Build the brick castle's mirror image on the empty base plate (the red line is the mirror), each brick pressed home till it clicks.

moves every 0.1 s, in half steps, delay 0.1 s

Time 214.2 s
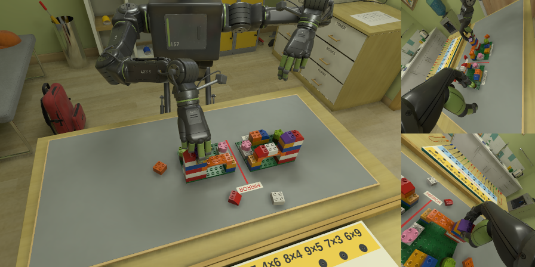C546 R501631365498600496531497405025t515528624i522568625m505568625r490543556l478542551e433604431 L574611437500600501552499585048t514485625i524422625m507422625r490459566l478461559e621593515

Rt500499500i500501500m500501500
Rt500498500i499503500m500503500
Rt500497500i499504500m500504500
hold
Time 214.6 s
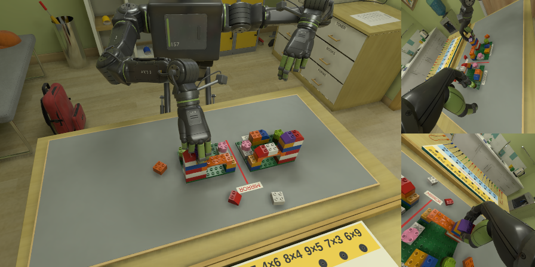C546 R501631365498600498531499405030t515525624i522571625m505570625r490543556l478542551e434604431 L574612437500600501552499585048t514485625i524422625m507422625r490459566l478461559e621593515

Rt500496500i500503500m500503500
Rt500494500i501502500r500498504l500499501
R498492502m501502500r500499504l501498505
R498484502t500497500i501501500r500499507l500499504
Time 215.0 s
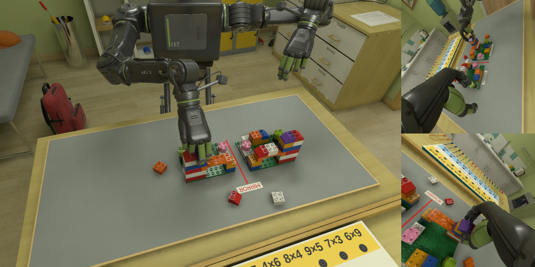C546 R501631365498600498531499405039t515520624i522574625m505574625r490541558l478541552e434604431 L574612437500600501552499585048t514485625i524422625m507422625r490459566l478461559e621593515

R498476502t500498500i501502500m501502500r500499505l500499503
R498468502t500496500i501504500m500504500r500499505l501498503
R498462502t500497500r500500502l501499503
R490462503500494500500r500500502
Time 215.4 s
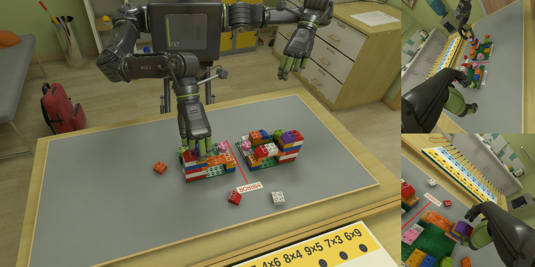C546 R501626365498600498531498405045t515516624i524577625m506577625r490540565l479538557e434602430 L574611437500600501552499585048t514485625i524422625m507422625r490459566l478461559e621593515

R475462507500484500500
R450468510502470500500l500500501
R428478513504456499500l500500501
R415494517504448499500l500500501
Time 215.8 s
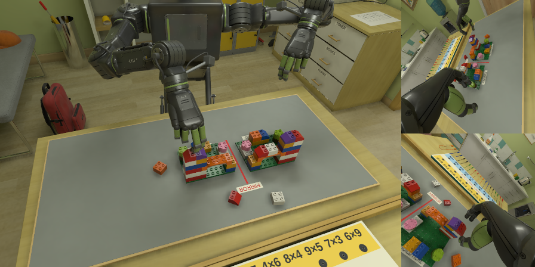C546 R494618366498600498547499412048t515516624i524578625m506578625r490540566l479539559e429599430 L574612437500600501552499585048t514485625i524422625m507422625r490459566l478461559e621593515

R409510520504444499500
R417532519504446499500
R429556515504454499500
R452574512504468499500e461540517
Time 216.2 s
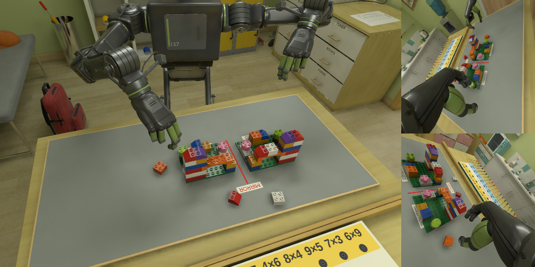C546 R475623370499600500578501437048t515515624i524578625m506578625r490540566l479539559e412605433 L573611437500600501552499585048t514485625i524422625m507422625r490459566l478461559e621593515

R471584506502482498500
R485580504500492500500
R493572505
R497552504500500500500
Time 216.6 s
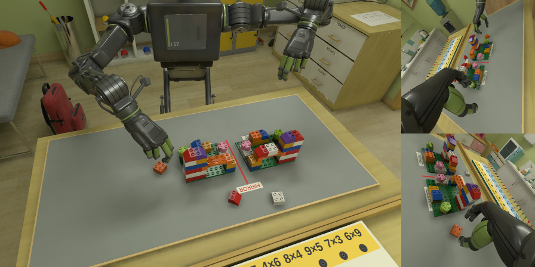C546 R470641371499600501585501448048t515515624i524578625m506578625r490540566l479539559e406615437 L574612437500600501552499585048t514485625i524422625m507422625r490459566l478461559e621593515

R500530502
R498512502
R498502502
hold
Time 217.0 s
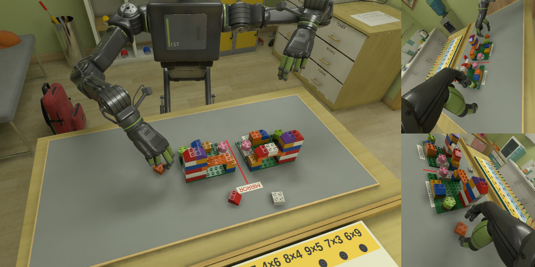C546 R470648371499600502585501448048t515515624i524578625m506578625r490540566l479539559e405619438 L574612437500600501552499585048t514485625i524422625m507422625r490459566l478461559e621593515

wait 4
R498506500498500500500
R498514498496500499500t500501500
R498522500t501507500i500497500m500497500r500500499
R498526500498500500500t500503500r500499500
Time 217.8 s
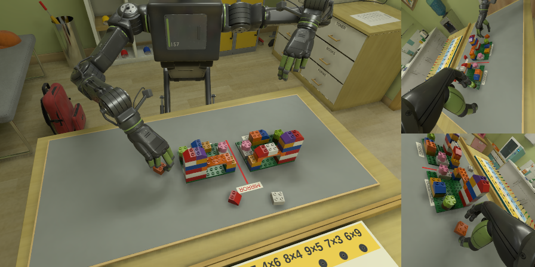C546 R470650370499600500585501447047t515516624i524578625m506578625r490540566l479539559e405620438 L574612437500600501552499585048t514485625i524422625m507422625r490459566l478461559e621593515

R498524500t501510498i500494499m500495499r500500499l500500499
R498520502t500501500i500497500m500497500r500500501l500500501
R498512502t500508499i500496500m500497500r500500499l501500500
R498506502t499501501i500497501m500497501r500500501
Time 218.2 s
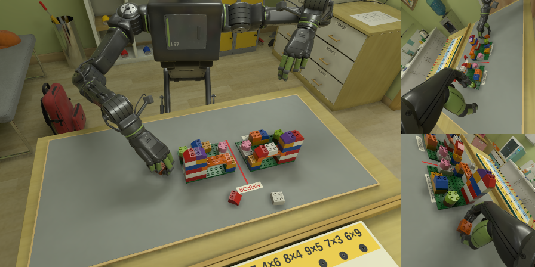C546 R470655370499600500585500448035t515523624i524573625m506573625r490540566l478539559e405623439 L574612437500600501552499585048t514485625i524422625m507422625r490459566l478461559e621593515

Rt500509500i500489500m500489500
Ri500489500m500489500
Rt501507498i499496498m500498498r500500499
Rt503525491i498491496m500493495r500500497l500501498
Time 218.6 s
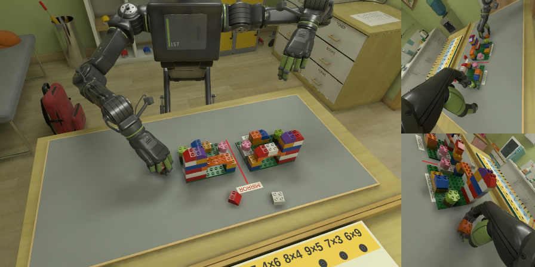C546 R470656370499600499585500448028t515525625i524567626m506567626r490540566l479539559e405623440 L574612437500600501552499585048t514485625i524422625m507422625r490459566l478461559e621593515

Rt505539483i497485494m499486493l500500497
Rt504538483i498481494m499484493r500500497
Rt504537483i498478493m499481493r500500497l501500498
Rr500500497l501501498
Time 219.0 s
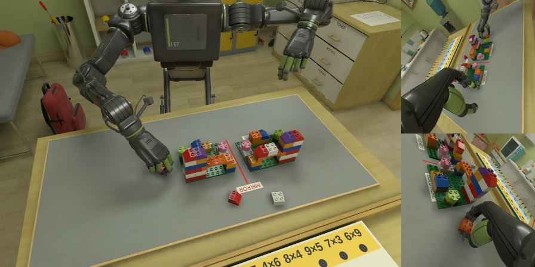C546 R470656370499600500585500448025t515529623i524569625m505569624r490540563l479539556e405623440 L574612437500600501552499585048t514485625i524422625m507422625r490459566l478461559e621593515

Rr500500497l501501498
Rm500481492r500500497l500500498
R498492502
R498486502r500501497l500500498 L498498500
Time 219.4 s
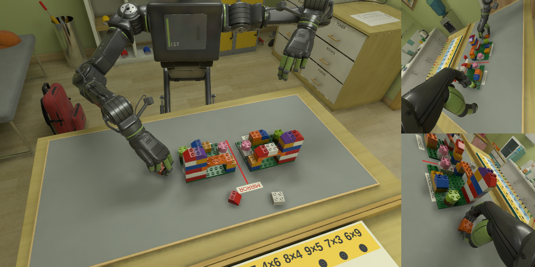C546 R470656370499600500585500448025t515528624i524568625m506569625r490540559l479540554e405623440 L574612437500600501552499585048t514485625i524422625m507422625r490459566l478461559e621593515

R498476502 L496498487500498500500
R498466502 L492496469500494500500
R498454500r499501499l500501499 L486498440500488500500
R498446502 L481498413498482500500
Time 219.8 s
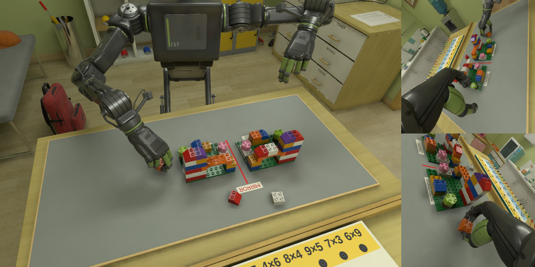C546 R470651370499600499585500447025t515528624i524568625m506569625r490541557l479540552e405621439 L573611434500600501550499586048t514485625i524422625m507422625r490459566l478461559e621591512

R500438502 L480500394498480500500
R502434502r500502499l500501499 L477504386498478500500e469444413
R509436507500506500500 L477508382498476500500e460446408
R522440517500514500500 L478510380498476500500e452458405
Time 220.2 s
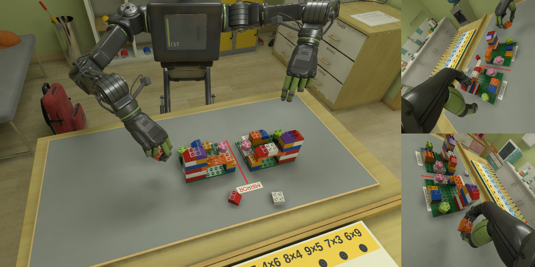C546 R470637370500600499585500447025t515528624i524568625m506569625r490542556l478541551e406615437 L569613408500600502534499594048t514485625i524422625m507422625r490459566l478461559e616579495

R545448528500526500500 L478518380498476500500e444470404
R565460539500538500500 L478526380498476500500e438482405
R580478547500546500500 L478534380498476500500e430496404
R588494550500552500500 L477544382496476499500e422508403
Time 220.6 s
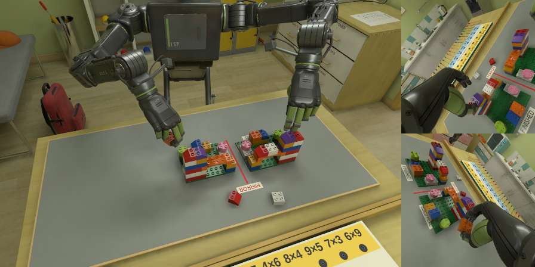C546 R482627377499600499570500429025t515528624i524568625m506569625r490543556l478542551e409610435 L566618381500600502517498599048t514485625i524422625m507422625r490459566l478461559e604572474

R588512550500552500500 L479556386496476499500e416522406
R582524547500550498500 L480566392498478502500e411538411
R569536540500542498500 L482578409498482502500
R552542531500532498500 L485586431498484500500
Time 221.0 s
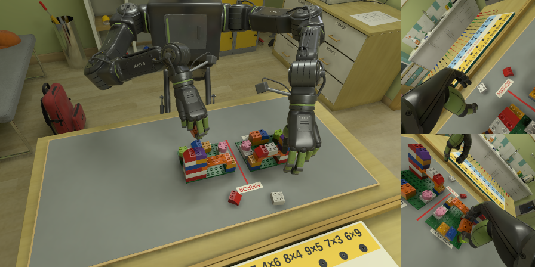C546 R501631387500600500539500408025t515528624i524568625m506569625r490543556l478542551e422610432 L562631356499600502500498600048t514485625i524422625m507422625r490459566l478461559e586577454

R532544520500520498500 L491582459498490498500
R517538512500510500500 L494568481
R505526507500504500500e506508501 L497546494498498500500
R499514504 L498524500498498500500
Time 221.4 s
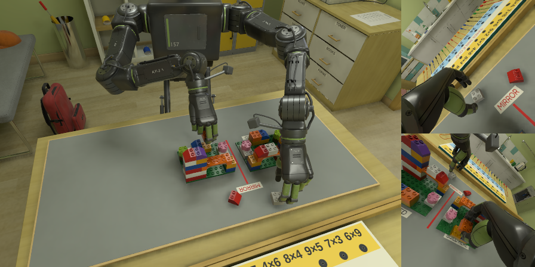C546 R508641391500600500527500404025t515528624i524568625m506569625r490543556l478542551e430615432 L560648347500600502494498600048t514485625i524422625m507422625r490459566l478461559e575588445

R496504501t506538482 L500508502
L499500504
hold
hold
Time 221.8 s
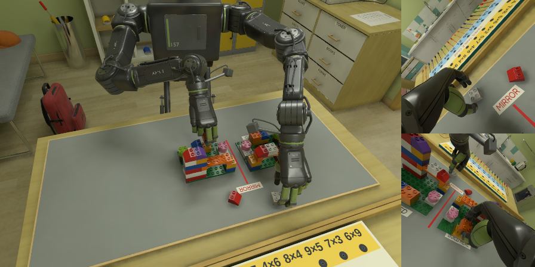C546 R508642391500600500526500404025t516528624i525568625m506569625r490543556l478542551e430615432 L561650347500600501493499600048t514485625i524422625m507422625r490459566l478461559e574591444

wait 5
R497500504
R495502505500498498500
R493504507
R493506507500498498500
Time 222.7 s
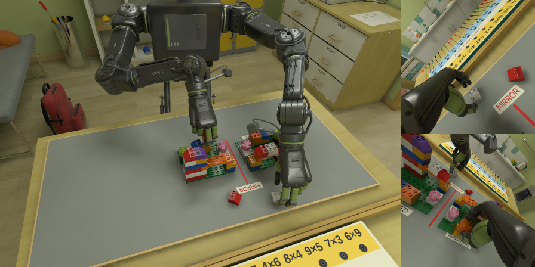C546 R507643391501600500527500404025t516528624i525568625m506569625r490543556l478542551e429616432 L561650347500600501493499600048t514485625i524422625m507422625r490459566l478461559e574591444

R496508503
R498508502
R498508502
R496510501
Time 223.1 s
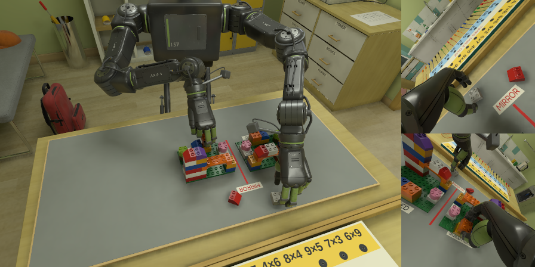C546 R507645392502600500528500404025t516528624i525568625m506569625r490543556l478542551e428617433 L561650347500600501493499600048t514485625i524422625m507422625r490459566l478461559e574591444

R496510501
R496508501
R498506502
R498506502
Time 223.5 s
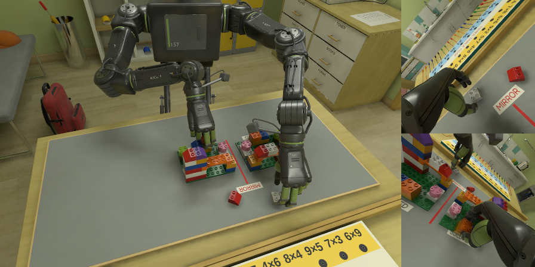C546 R507647392501600500528500404025t516528624i525568625m506569625r490543556l478542551e427619433 L561650347500600501493499600048t514485625i524422625m507422625r490459566l478461559e574591444

R498506502
R498504502
R498502500
R501500496
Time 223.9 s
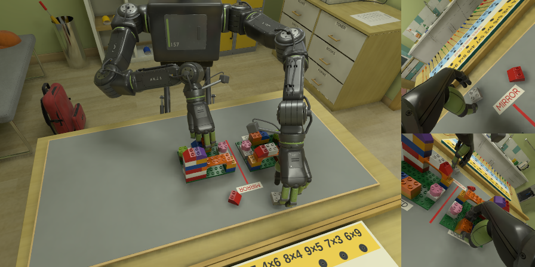C546 R507649391502600500528500404025t516528624i525568625m506569625r490543556l478542551e427620434 L561650347500600501493499600048t514485625i524422625m507422625r490459566l478461559e574591444

R502500500
R503500506
R499500510
R495500509
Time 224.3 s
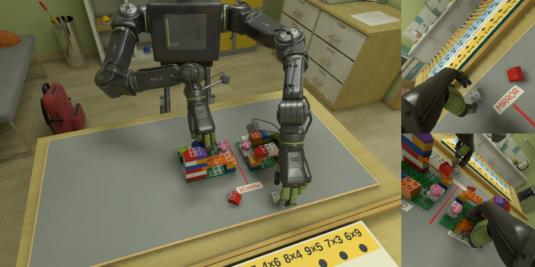C546 R507649391502600500528500404025t516528624i524568625m506569625r490543556l478542551e427620434 L561650347500600501493499600048t514485625i524422625m507422625r490459566l478461559e574591444

R492500503
R490500497
R494502497
R498506500
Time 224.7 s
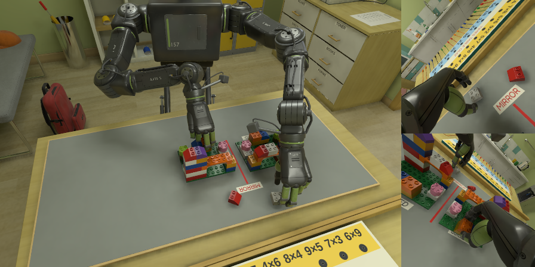C546 R506649392502600500528500404025t516528624i525568625m506568625r490543556l478542551e426620434 L561650347500600501493499600048t514485625i524422625m507422625r490459566l478461559e574591444

R500510502
R498514502
R497518504
R497520504t504538483m499482493
